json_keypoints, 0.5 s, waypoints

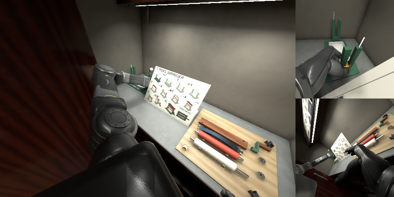R 197 -21 182, -28 96 6, 96 27 3, 96, tips 15 -12 123, 21 106 124, 4 106 125, -13 107 122, -28 104 102. L 392 781 86, 68 24 -69, 35 -94 1, 10, tips 17 -29 124, 15 -62 126, 6 -45 63, -10 -43 56, -22 -42 51. Base. Head 63 41. Camera 27 78 588, 34 67 -66, 89 -45 0
{"right": {"points": [229.9, -135.8, 174.5, 141.1, -36.6, 179.8, 252.6, -4.8, 183.7], "thumb": [15.0, -12.0, 123.1], "index": [21.1, 105.7, 124.2], "middle": [4.0, 106.3, 125.3], "ring": [-12.5, 106.7, 121.6], "little": [-28.1, 104.4, 102.2]}, "left": {"points": [311.0, 751.5, 169.0, 397.6, 766.8, 86.0, 387.3, 794.7, 85.7], "thumb": [16.6, -28.9, 124.4], "index": [15.3, -62.0, 126.2], "middle": [6.5, -45.3, 62.9], "ring": [-10.1, -43.4, 55.8], "little": [-21.9, -41.8, 51.0]}, "base": [0.0, 0.0, 0.000], "head": [1.100, 0.720]}

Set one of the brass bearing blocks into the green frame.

{"right": {"points": [230.2, -135.7, 174.6, 141.3, -36.5, 179.8, 252.8, -4.7, 183.7]}, "left": {"points": [310.9, 751.6, 169.2, 399.3, 762.3, 86.4, 385.6, 799.3, 86.0], "thumb": [15.4, -22.1, 124.4], "index": [14.8, -70.0, 125.2], "middle": [6.5, -43.8, 65.9], "ring": [-10.1, -41.9, 58.8], "little": [-20.9, -39.8, 53.5]}, "base": [0.1, -0.1, 0.000]}
